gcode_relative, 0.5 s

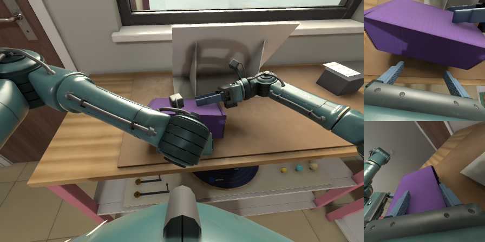R 522 -55 99, -10 97 -24, 86 -4 -51, 74. L 369 -6 68, 57 -1 -82, -4 -100 -1, 100. Base. Head 0 46. Camera 105 0 427, 70 0 -71, 0 -100 0

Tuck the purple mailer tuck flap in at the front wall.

T1 G91 G1 X6.9 Y-0.2 Z33.9 A3.6 B-1.6 C-1.1 S75.0
T2 G91 G1 X0.4 Y0.1 Z-0.8
